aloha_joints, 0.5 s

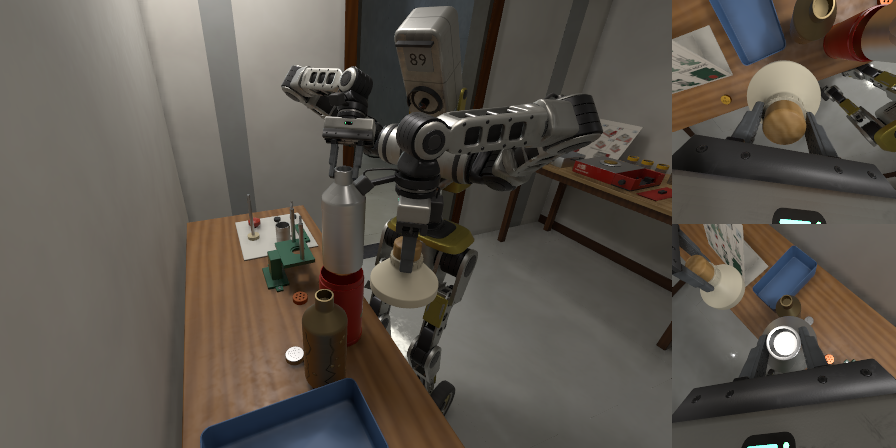R joints 130 26 -94 106 -79 70 -127, 430 9 490, 49 30 -82, 52 -85 0, 41. L joints 133 32 -130 74 -52 88 151, 510 239 420, 0 0 -100, -85 -53 0, 55. Torso joints 463. Base. Camera 951 494 753, -63 -61 -48, -70 71 1
[2.321, 0.551, -2.272, 1.294, -0.909, 1.539, 2.628, 0.50, 2.271, 0.446, -1.647, 1.849, -1.373, 1.230, -2.225, 0.38, 0.463, 0.000, 0.000, 0.000]

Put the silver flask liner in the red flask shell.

[2.322, 0.551, -2.272, 1.295, -0.909, 1.539, 2.629, 0.41, 2.225, 0.455, -1.686, 1.926, -1.458, 1.175, -2.156, 0.28, 0.463, 0.000, 0.000, 0.000]
